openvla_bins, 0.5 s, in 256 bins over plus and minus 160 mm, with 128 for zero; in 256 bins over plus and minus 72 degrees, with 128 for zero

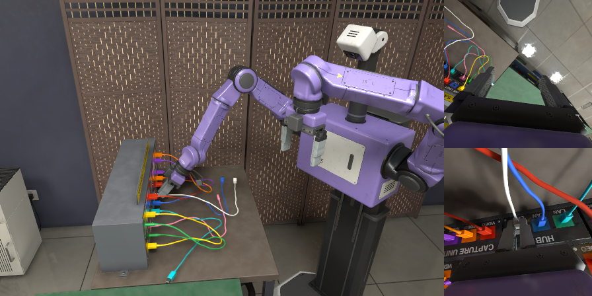R -237 177 1315, -62 72 30, 10 45 -89, 14. L 208 13 881, -2 89 46, 59 38 -71, 94. Camera 821, 1 -89 -46

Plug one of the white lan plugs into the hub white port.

115 132 129 128 128 128 0 132 128 127 128 128 128 255
